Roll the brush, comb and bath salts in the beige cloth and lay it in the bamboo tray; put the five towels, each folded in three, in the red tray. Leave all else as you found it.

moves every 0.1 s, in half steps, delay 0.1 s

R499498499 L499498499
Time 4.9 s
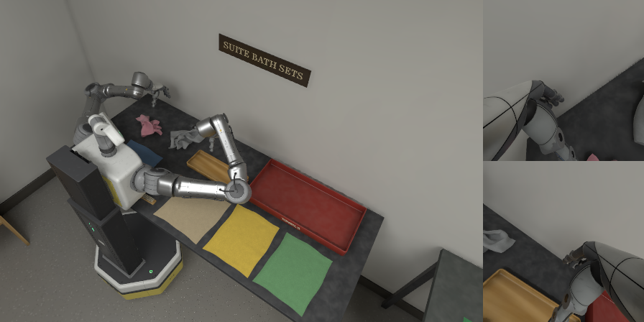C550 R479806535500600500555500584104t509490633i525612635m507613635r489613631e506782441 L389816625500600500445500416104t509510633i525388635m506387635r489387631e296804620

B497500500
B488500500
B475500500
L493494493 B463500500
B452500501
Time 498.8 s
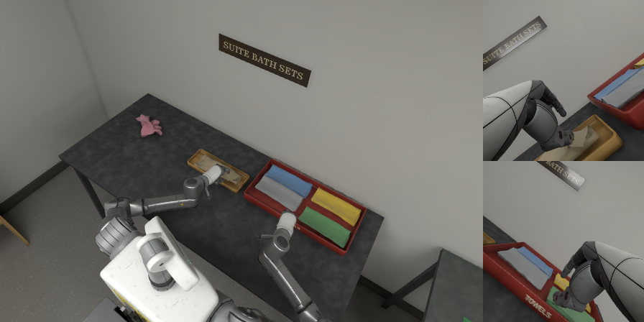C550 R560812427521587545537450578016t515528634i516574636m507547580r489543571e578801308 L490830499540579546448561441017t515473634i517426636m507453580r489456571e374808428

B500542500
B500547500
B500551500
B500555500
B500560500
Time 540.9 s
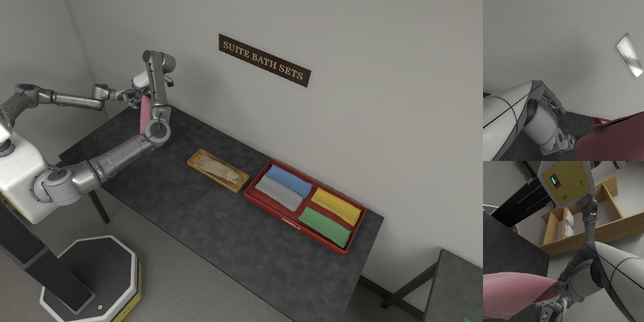C550 R385751560474588539415498447000t517541635i519554635m507549567r489547560e419734476 L368798594576531443440500420027t514480634i517419635m507453580r489457571e238768564

Rt503525490
Rt503525490
Rt503525490
Rt503525490
Rt503525490
Rt503525490
Rt503525490
Rt503525490
Rt503525490
Rt503525490
Rt503525490
Rt503525490
Rt503525490
Rt503525490
Rt503525490
Rt503525490
Rt503525490 Lt500498500i499501500
Rt503525490 L501496496500502500500t501495500i500504500
R500498494501500499500t503525490 L504496493
R500498494503500497500t503525490 L507494493t500499500i500501500
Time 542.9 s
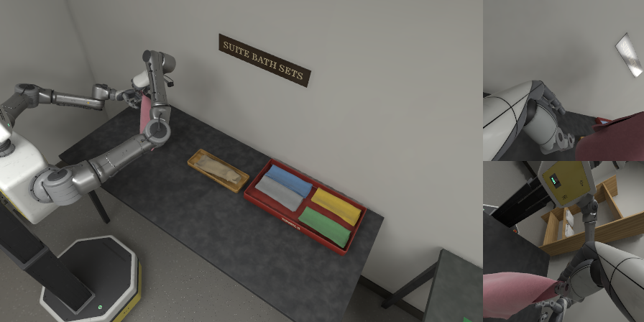C550 R385751560474588539415498447000t517541635i519554635m507549567r489547560e419734476 L369798594576531442439500421022t514476634i517422635m507453580r489457571e238767564

R500498494503500497500t503525490 L510494490501502501500t500493499i500507499m500500498r500500498
R500498494504500496500t503525490 L512490490501504501500t500500501i500501500m500499500r500500499
R498498496504500496500t503525490 L514490488501504501500t500496500i500504500m500499500
R498498496504500496500t503525490 L515488487501504501500t500503501i500498501m500500501r500500501
R498498496504500496500t503525490 L515488487501504501500
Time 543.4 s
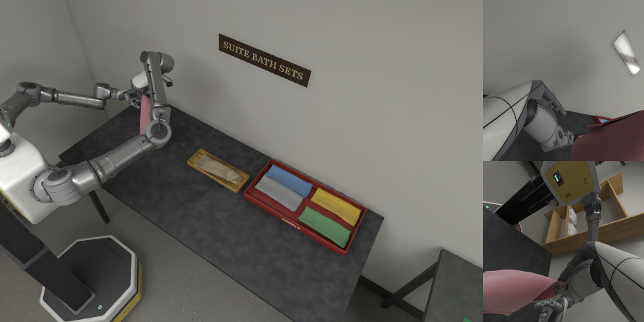C550 R385752560477588542415503448000t517541635i519554635m507549567r489547560e420734475 L371797592574532441437500422018t515473634i517425635m507452580r489457570e240766565

R500498494506500494500t503525490 L515490487501504501500t500502500
R500498494507500496500t503525490 L517490488
R500498494506500497500t503525490 L517488488500504500500
R498498496504500496500t503525490 L515488487501504501500
R498498496504500496500t503525490 L515488487501504501500
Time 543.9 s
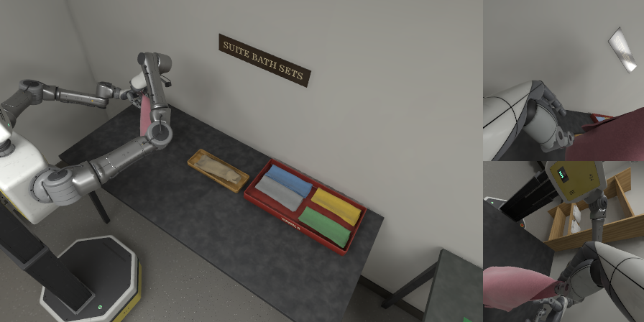C550 R385752560481587546415508448000t517541635i519554635m507549567r489547560e422735473 L376794590571532438434500424020t514475634i517423636m507453580r489457571e244763566

R498498496506500494500t503525490 L514490488501504501500
R500498494t503525490 L512490490
R500498494504498496500t503525490 L512490490501504501500
Rt503525490 L510492490
R498498496503500497500t503525490 L508494491
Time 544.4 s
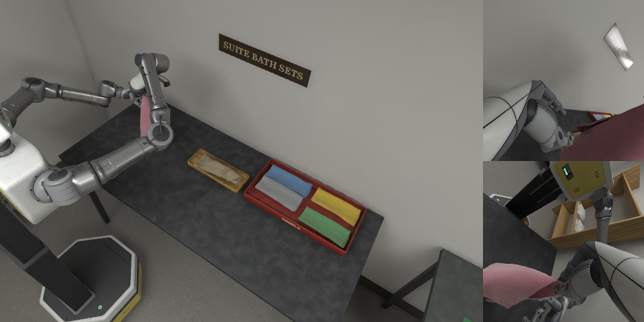C550 R385752560484586549416514448000t517541635i519554635m507549567r489547560e423735472 L379792588569534436432500427020t514475634i517423636m507453580r489457571e248760567

Rt503525490 L506494494
R498498496501500499500t503525490 L503496494
Rt503525490 L501496496
Rt503525490
Rt503525490
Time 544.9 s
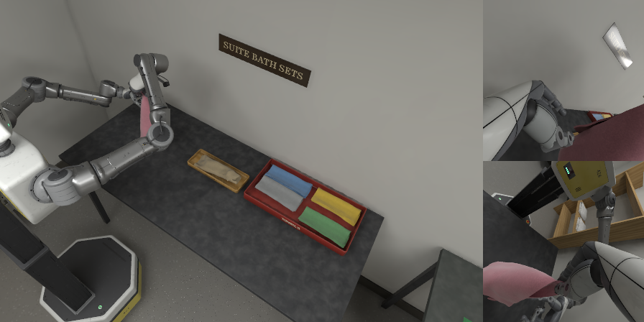C550 R385752560485586550416515448000t517541635i519554635m507549567r489547560e423735472 L380792587569534436432500427020t514475634i517423636m507453580r489457571e249759567

Rt503525490
Rt503525490
Rt503525490
Rt503525490
Rt503525490
Rt503525490
Rt503525490
Rt503525490
Rt503525490
Rt503525490
Rt503525490
Rt503525490
Rt503525490
Rt503525490
Rt503525490
Rt503525490
Rt503525490
Rt503525490
Rt503525490
Rt503525490
Rt503525490
Rt503525490
Rt503525490
Rt503525490
Rt503525490
Rt503525490
Rt503525490
Rt503525490 L501498496500502500500t500497500i499503500
Rt503525490 L504498496501502499500t500498500
Rt503525490 L508498494504504498500t501492498i501509498m500500499r500500499
Rt503525490 L513500493506506497500t500499500i500503500m500500501r500500501
Rt503525490 L517498491507508496500t500498499i500504499m500500501r500500501
